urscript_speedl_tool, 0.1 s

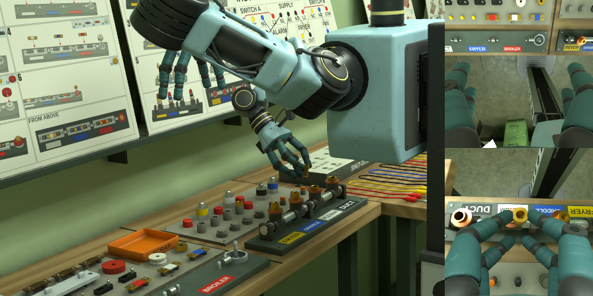R 164 478 1762, 56 71 -43, -58 -4 -81, 14, tips 19 -13 131, 19 17 131, -19 10 130, -19 -13 130. L -68 209 1403, 0 100 0, 60 0 80, 112, tips 19 66 131, 19 -66 131, -19 -66 131, -19 66 131. Base. Camera 597, -1 23 97, 100 5 0

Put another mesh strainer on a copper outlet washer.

speedl(in_tool([-0.035, -0.031, 0.083, 0.01, 0.03, -0.01]), a=5) # right
rq_move(229) # right
set_thumb([0.000, 0.000, 0.000]) # right
set_index([0.000, 0.000, 0.000]) # right
set_middle([0.000, 0.000, 0.000]) # right
set_ring([0.000, 0.000, 0.000]) # right
speedl(in_tool([0.000, 0.000, 0.000, 0.00, 0.00, 0.00]), a=5) # left
rq_move(0) # left
set_thumb([0.000, 0.000, 0.000]) # left
set_index([0.000, 0.000, 0.000]) # left
set_middle([0.000, 0.000, 0.000]) # left
set_ring([0.000, 0.000, 0.000]) # left
set_base([0.000, 0.000, 0.00])
